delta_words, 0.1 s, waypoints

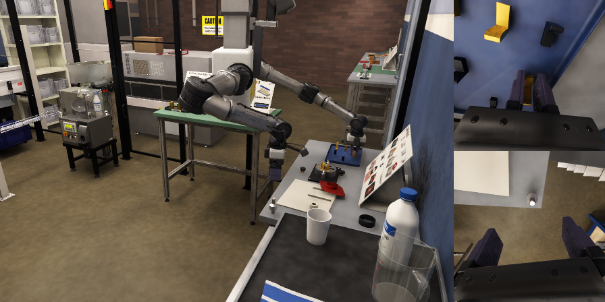R 193 559 1142, 0 100 0, -19 0 -98, 94. L 721 717 1712, 0 100 0, 96 0 -28, 17. Camera 746, 0 39 92, 100 -1 0

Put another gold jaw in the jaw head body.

R right 0 tipaway 0 L up 1 close 17
